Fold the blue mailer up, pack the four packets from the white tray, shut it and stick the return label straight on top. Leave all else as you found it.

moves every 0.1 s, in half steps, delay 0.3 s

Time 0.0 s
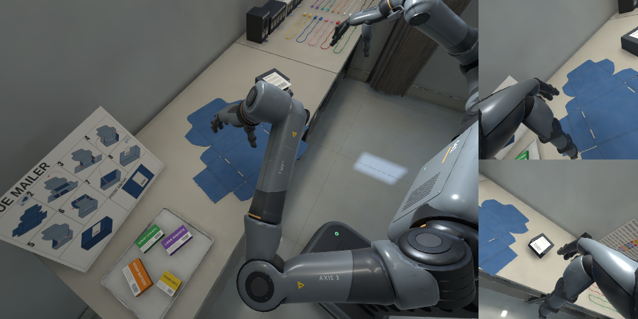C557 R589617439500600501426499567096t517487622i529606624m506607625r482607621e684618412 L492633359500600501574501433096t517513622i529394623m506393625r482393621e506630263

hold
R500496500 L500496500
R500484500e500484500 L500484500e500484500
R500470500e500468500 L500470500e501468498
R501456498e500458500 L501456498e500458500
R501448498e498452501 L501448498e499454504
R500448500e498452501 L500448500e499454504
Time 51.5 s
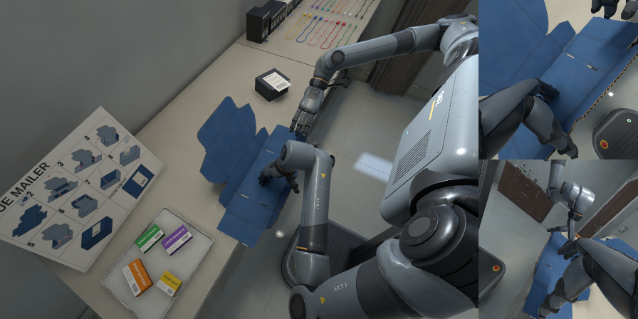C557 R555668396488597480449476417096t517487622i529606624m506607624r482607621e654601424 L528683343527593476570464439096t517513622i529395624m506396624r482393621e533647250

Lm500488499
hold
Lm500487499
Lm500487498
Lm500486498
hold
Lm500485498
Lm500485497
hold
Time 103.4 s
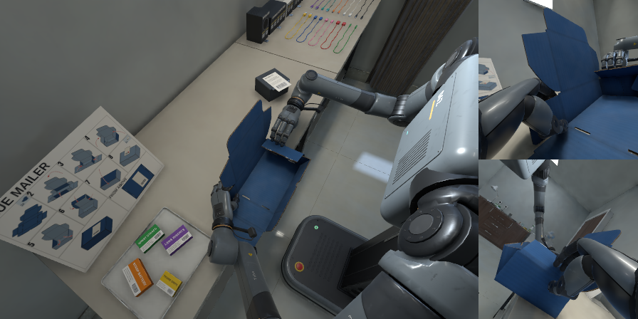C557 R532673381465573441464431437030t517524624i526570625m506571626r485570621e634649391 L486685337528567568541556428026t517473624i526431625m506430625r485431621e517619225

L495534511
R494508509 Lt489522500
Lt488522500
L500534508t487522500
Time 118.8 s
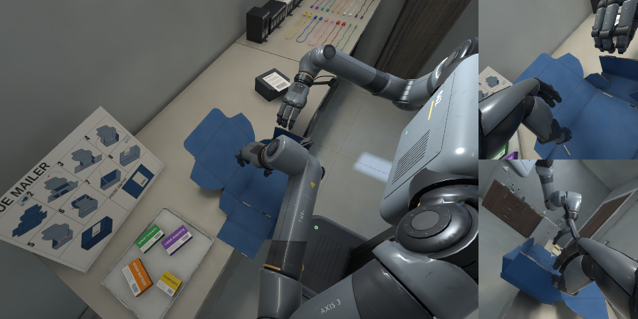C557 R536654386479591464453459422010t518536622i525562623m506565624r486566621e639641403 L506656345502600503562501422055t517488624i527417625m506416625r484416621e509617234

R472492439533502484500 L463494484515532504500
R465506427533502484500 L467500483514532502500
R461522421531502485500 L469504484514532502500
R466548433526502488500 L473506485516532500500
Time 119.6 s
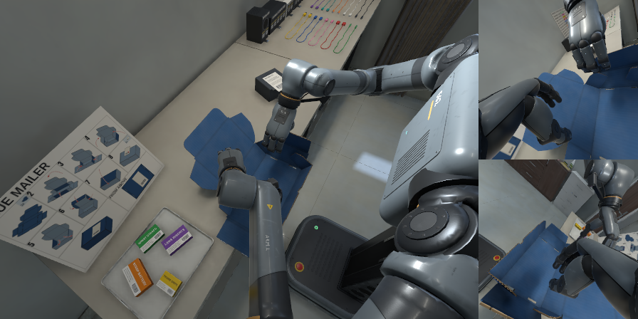C557 R525655362504599513447513416020t517528623i525565624m506565624r486566621e610634412 L490653339500597524518524404057t517490624i527417625m506416625r484416621e511594218

R497592495502500499500e514522477 L483512485513530497500
R498586493502500499500 L484512483516534496500
R499562496 L484514483518534494500
R501538498 L481514485516532496500
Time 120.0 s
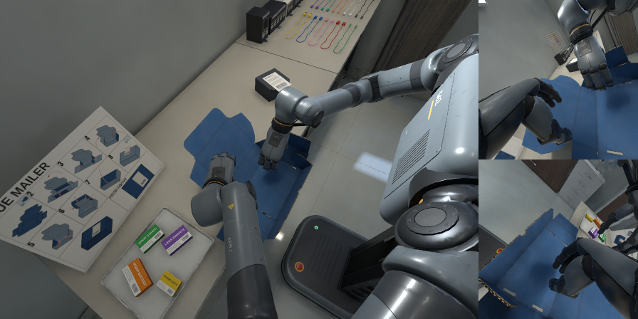C557 R523672358507598519448519417020t517528623i525565624m506565624r486566621e609637408 L484655336506594532499533405057t517490624i527417625m506416625r484416621e509587219

R502530501 L481516485516532496500
R502524501 L481516485516532496500
Ri500502501 L479518484515532498500
Ri500504502 L477518484515532498500
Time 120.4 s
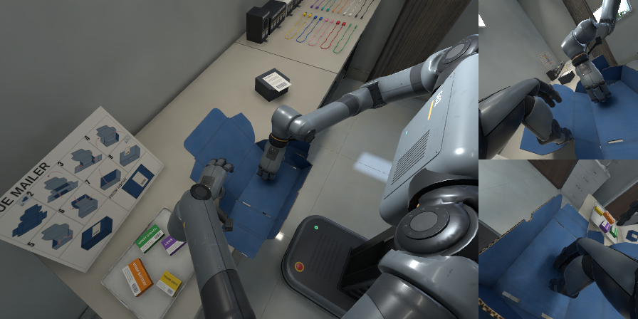C557 R523687358507598520448521417020t517528623i525565624m506565624r486566621e611640405 L480658332517590541478544413057t517490624i527417625m506416625r484416621e510599222

R504516507i500505502m500501501 L477518486515532498500
Ri501507503 L482514489511528497500
Ri501508503m500502501 L491508496504514499500
Ri501509503m500502501 L496504501500504500500
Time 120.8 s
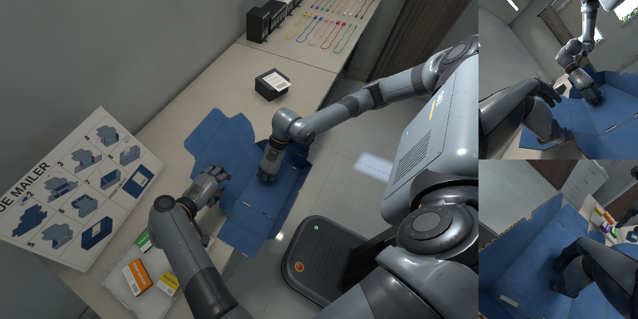C557 R522688357506598519448519417018t517528623i525561623m506564624r486566621e611641404 L477661328529584546459555427057t517490624i527417625m506416625r484416621e508610230

Ri501510503m500502501
Ri501510503
R504518509i501511503m500502501
R502520517i501512503
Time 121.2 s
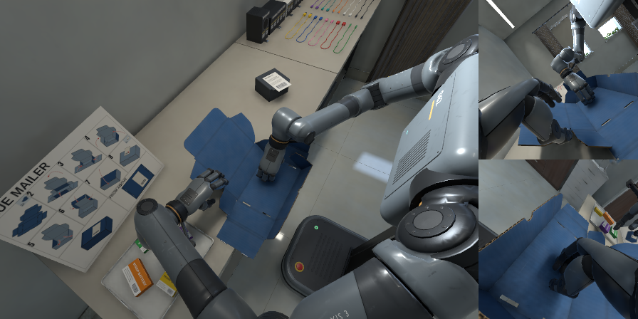C557 R522688357506598519448519417018t517528623i525561624m506565624r486566621e611641404 L475663327536581547451559436057t517490624i527417625m506416625r484416621e506614237

R499520529
R496522540i501512502
R492524547i501511502m500499500 L497502503
R493526550m500499499
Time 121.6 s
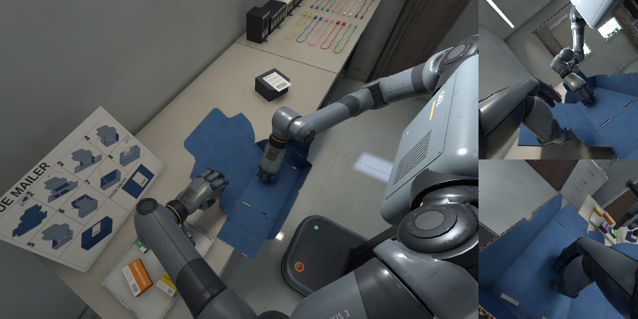C557 R522687358506598518448519417021t517528623i525564625m506567625r486566621e611640405 L475663327536581547451559436057t517490624i527417625m506416625r484416621e506614237

R495526550
R497528545i500505501
R497530534i500502501
R499530527i500500501
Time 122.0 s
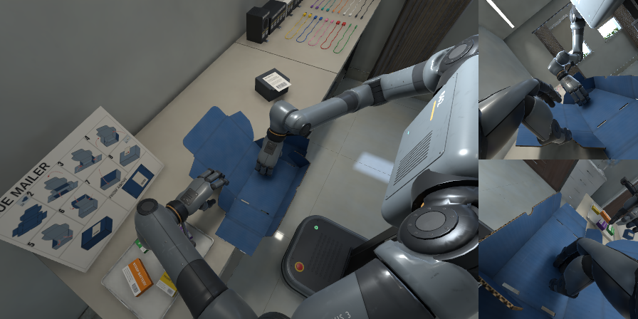C557 R521687364506598517448517416023t517528623i526570625m506566625r486566621e611639407 L475663327536581547451559436057t517490624i527417625m506416625r484416621e506614237

Ri500499500
Ri500497500
Ri500496500
R501530519i500495500 L494512498501500498500
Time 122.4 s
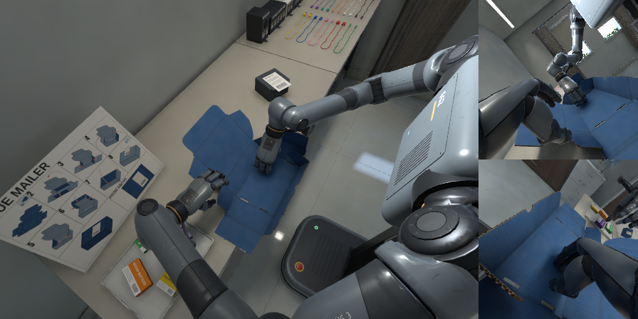C557 R520687366506599516448517416024t517528623i526572626m506566624r486566621e611638408 L475663326536581547451559436057t517490624i527417625m506416625r484416621e506614237

R505530514i500496500 L494534482505500495500
R506528508i500498501 L495550472510500492500e508520508
R507526504 L496554474510500492500
R508524502i500504502 L500552485508502494500
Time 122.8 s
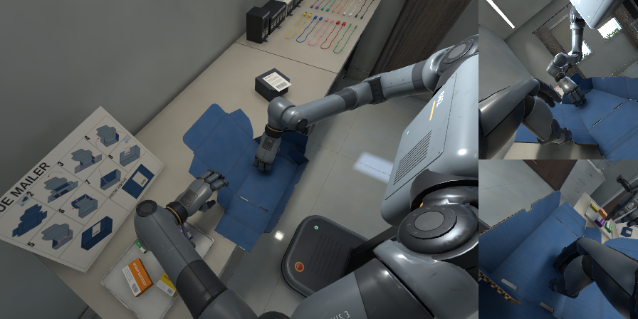C557 R519687367506598517448517416021t517528623i525566624m506566624r486566621e611638408 L474664326536580548451560436057t517490624i527417625m506416625r484416621e506614237

R508522500i501507502 L504546501505504495500
R510522501i501510503 L506534516503502497500
R510522501i501512503m500502501 L509522527
Ri501513503m500503502 L510512532
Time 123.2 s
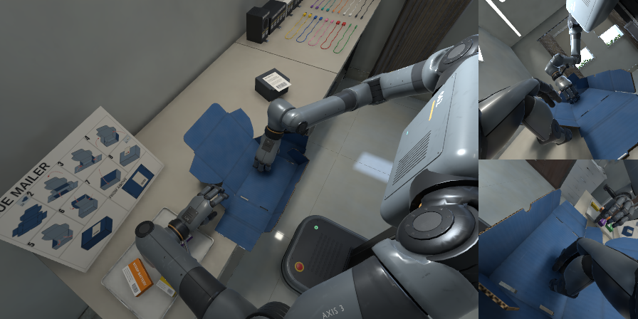C557 R519688367506598519447519417016t517528623i525558623m506564624r486566621e611638407 L475677321541574553454567442057t517490624i527417625m506416625r484416621e507621242

Ri501515503 L512508534500502500500
Ri501516504 L511506530
Ri502518504m500504502 L504502516
Ri502519504m500504503
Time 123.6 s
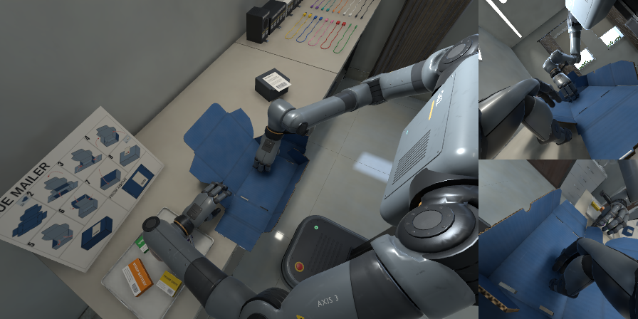C557 R519688366506598519447519417016t517528623i525558623m506564623r486566621e611638407 L477680326542573553454568443057t517490624i527417625m506416625r484416621e507623246

Ri502520504
Ri502521504
Ri502522504m500504503
Ri502523504
Ri502524503 L496502501
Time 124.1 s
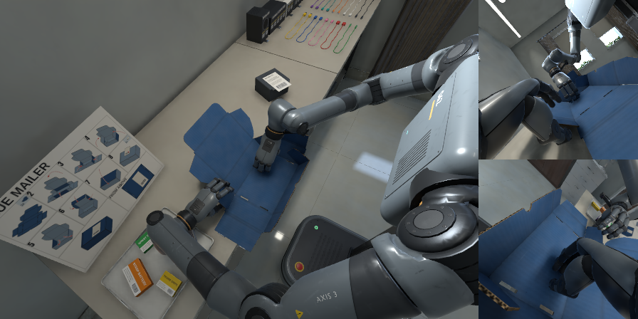C557 R519688367505598519447519417017t517528623i525560623m506565624r486566621e611638407 L478680329543573553454568443057t517490624i527417625m506416625r484416621e507624248

Ri502525503
Ri502525503
Ri502525503m500504502
Ri502526503
Ri502527503 L498502501t500498500i500502500m500502500r500502500
L500500508t500495500i500505500m500505500r500505500
Ri503528503 L501494519
L504492518496500501500t500496500i500505500m500505500r500505500
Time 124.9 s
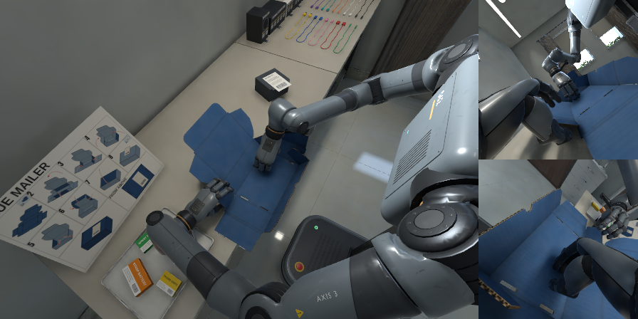C557 R519688367505598519447519417019t517528623i525562624m506566625r486566621e611638408 L478680329543573553454568443057t517490624i527417625m506416625r484416621e507624248

Ri503529502 L506496508491500502500t500496500i500505500m500505500r500505500e498486483
Ri503529502 L512496503482500504500t500496500i500505500m500505500r500505500e494478474
Ri503530502m500502501 L515492504476500506500t500496500i500505500m500505500r500505500
L517490505471500507500t500496500i500505500m500505500r500505500
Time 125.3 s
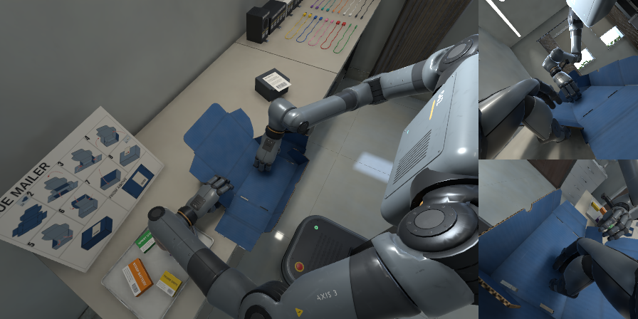C557 R520687367505598519447519417020t517528623i525563624m506566625r486566621e611638408 L479679332542574552454567442048t517486624i526422625m506421625r485421621e507624248

Ri503531502 L519492505469500508500t500496500i500505500m500505500r500505500
L518492509469500508500t500495500i500505500m500505500r500505500
L518494511469500508500t500495500i500505500m500505500r500505500
Ri503532501 L517496513467500508500t500501500i500505500m500505500r500505500
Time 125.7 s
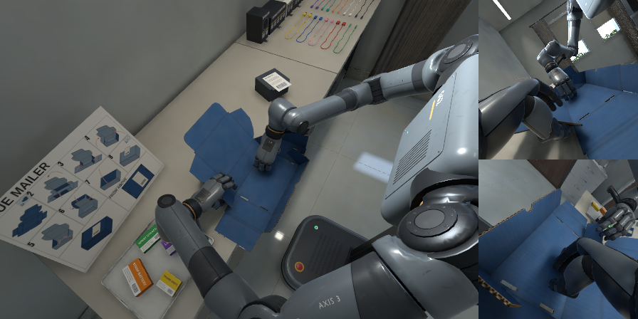C557 R520687367505598519447519417020t517528623i525563624m506566625r486566621e611638408 L483677332538585536451552430036t517481624i526429625m506428625r485428621e505617241

Rm500501500 L515498512467500508500t500502500i500505500m500505500r500505500
Ri503533501 L515500514467500508500i500505500m500505500r500505500e479470517
L513500514469500508500i500505500m500505500r500505500
Rm500500501 L507502512471500509500i500505500m500505500r500505500
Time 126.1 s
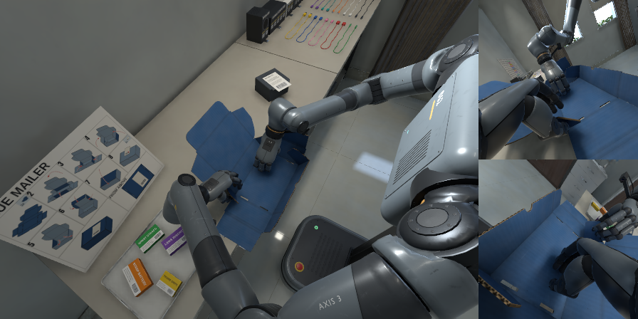C557 R520687367505598519447519417020t517528623i525563624m506567625r486566621e611638408 L487676334533593517448533421027t516478624i525434625m506434625r486433621e503612241

L506502510473502507500i499505500m500505500r500505500
L501502504482502504500i499505500m500505500r500505500
L497502497i499506500m500505500r500505500
Rm500499500 L493502494i499506500m500505500r500505500
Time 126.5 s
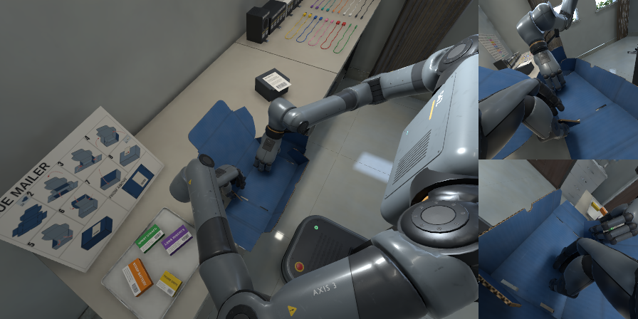C557 R520687367506598519447519417021t517528623i525564624m506567625r486566621e611638408 L490676336527596494447510416024t516481624i525440625m506440625r486439621e499607245

Ri503531502 L493502494t501493499i500502499m500500499r501506500
L495502497t501484497i500505497m500501498
Lt502474493i499509494m500504497
Lt503471490i499512494m500507497r500505498
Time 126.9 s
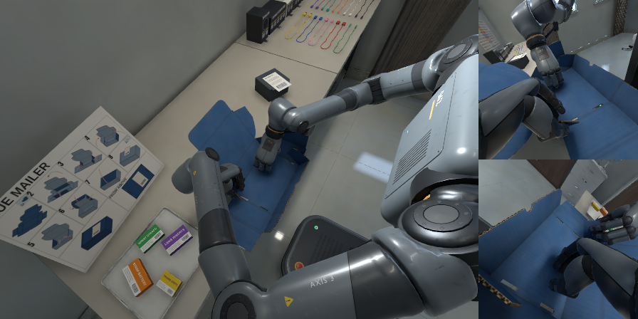C557 R520687367505598519448519417020t517528623i525564624m506566625r486566621e611638408 L490676335525596486446502416018t516481624i524446625m506446625r487445621e498606247

R505526495 Lt503477491i499510495
Lt503479492i499511495r501507497
Lt503477491i499512495m500506498
Lt503476491i499515494m500508498
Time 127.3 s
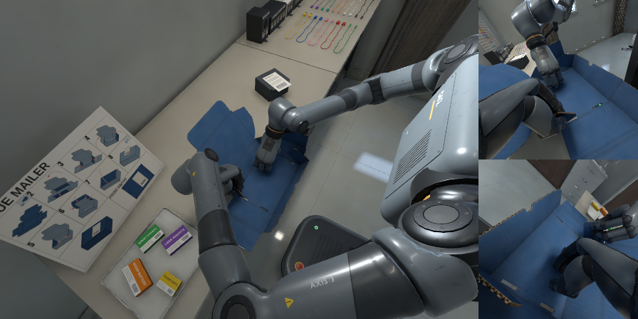C557 R520687367506598519447519417020t517528623i525565624m506566625r486566621e611638408 L490676335525596487446502416000t517466621i524452622m506449622r487448622e498606247

Lt503475490i499516493m500509497
Lt503474490i499517493
Lt504473489
hold
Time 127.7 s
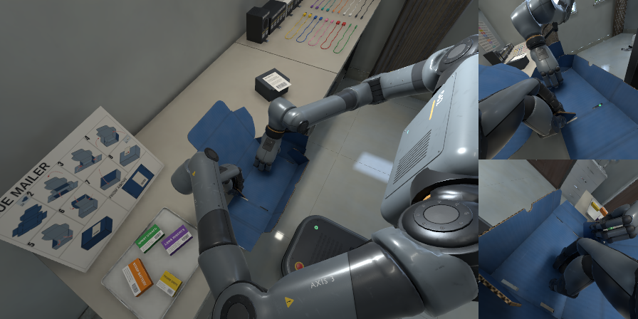C557 R520687367506598519447519417020t517528623i525565624m506566625r486566621e611638408 L490676335525596487446502416000t517466622i523453623m506450623r487448622e498606247

hold
hold
R508526494509498506500 L502506494506498510500
R512524495514494516500 L508508492511498520500
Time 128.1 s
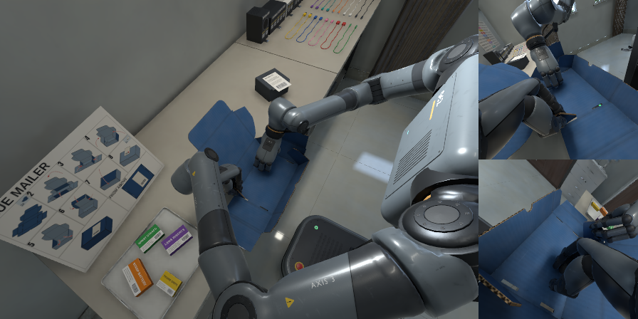C557 R520687367506598519447519417020t517528623i525565624m506566625r486566621e611638408 L490676335526596486446502416000t517467623i523455623m506451624r487449622e498606247

R514524495516494519500 L511510488514500524500
R512524495516494519500 L509512490514500524500
R511524497516494519500i503529501 L509512490515498522500
R511524497514494516500 L509514490515498522500
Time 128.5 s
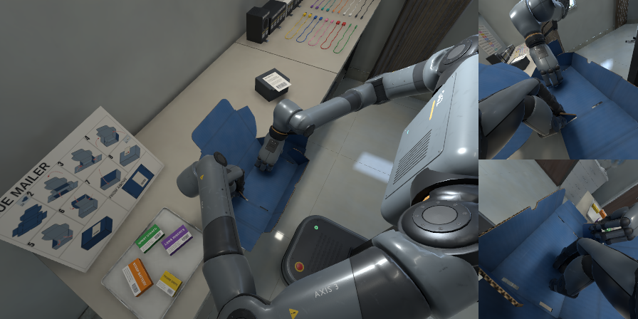C557 R520687367494596526448519417021t517528623i525566625m506566625r486566621e616639408 L492677334514599493446502416000t517467623i523455623m506451624r487449622e500604240

R507524498510496509500 L509514490514500524500
L508516492512500524500
Ri502526501 L508516492513498522500e516488469
R502526499 L506516491515498522500
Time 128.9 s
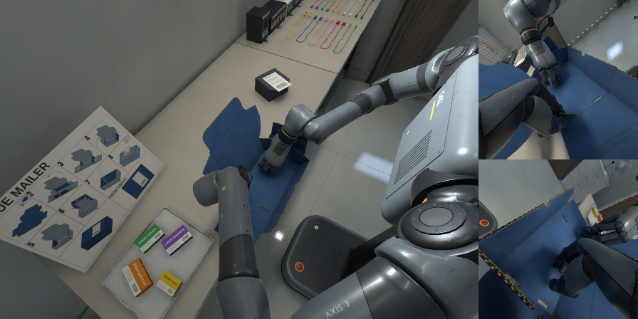C557 R521686367479592534448519417022t517528623i525567625m506566625r486566621e621639408 L494678332498600503446501416000t517467623i523455623m506451624r487448622e503603233

Ri502525501 L506518491515500522500t505471487r500505498
L504520493515500522500
L504520493515498522500
Ri502524501 L503520495515498522500
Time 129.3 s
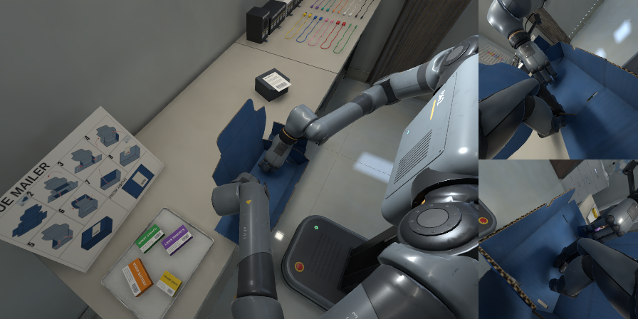C557 R521686367478591534448519417022t517528623i525568625m506566625r486566621e622639408 L496680331481597513446500416000t517467623i523455623m506451623r487449622e506600227

L501514498509500515500
Ri502523501
L492506500
Ri502523501
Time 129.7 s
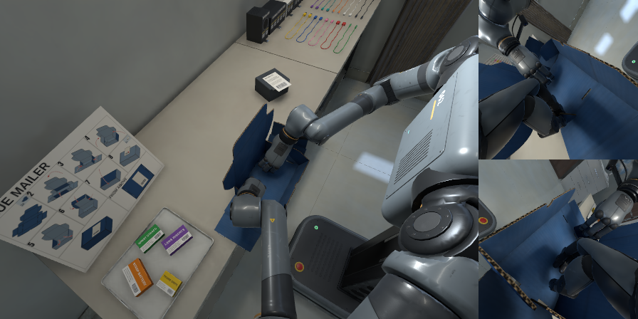C557 R521686367478591534448519417022t517528623i525568625m506566625r486566621e622639408 L498683330466591522446500416000t517467623i523455623m506451623r487449622e512603220

hold
Ri502522502
hold
R504522501i502521502 L492510500
R506522502 L491514502
R506522502 L491518502
R506520500i502519501 L491522502
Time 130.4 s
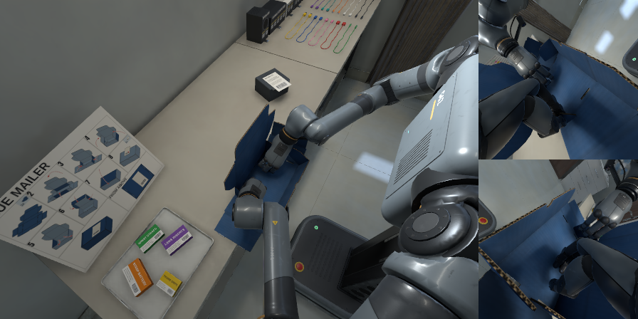C557 R521686367479591534448519417022t517528623i525568625m506566625r486566621e622639408 L498683330465591523445500416000t517467622i523455623m506451623r487449622e513604220

L490522499t504472488i499514493r500506497
Ri502516501 L490522499
Ri501515501
Ri501513501
